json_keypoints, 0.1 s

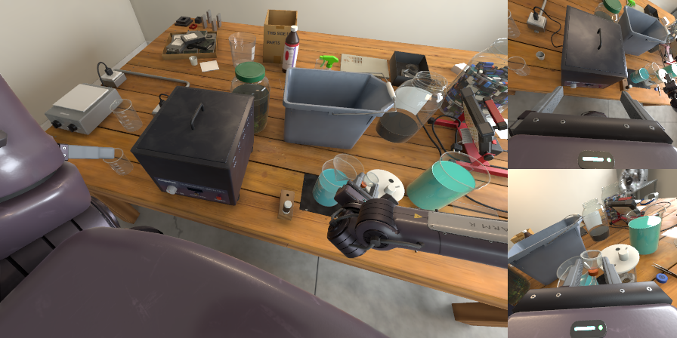R 527 -116 233, 96 -15 -25, -21 -95 -25, 37. L 206 438 418, 67 -11 -73, 15 -95 29, 110. Base. Camera 119 33 729, 51 25 -82, 44 -90 0
{"right": {"points": [412.1, -98.1, 263.4, 532.9, -88.5, 240.5, 521.1, -142.5, 226.4]}, "left": {"points": [125.0, 451.6, 505.6, 215.6, 376.7, 436.3, 195.5, 499.7, 399.1]}, "base": [0.0, 0.0, 0.000]}

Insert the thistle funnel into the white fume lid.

{"right": {"points": [434.2, -116.3, 259.8, 555.4, -109.2, 243.9, 547.6, -156.5, 237.3]}, "left": {"points": [125.0, 451.5, 505.6, 215.6, 376.7, 436.2, 195.6, 499.7, 399.2]}}
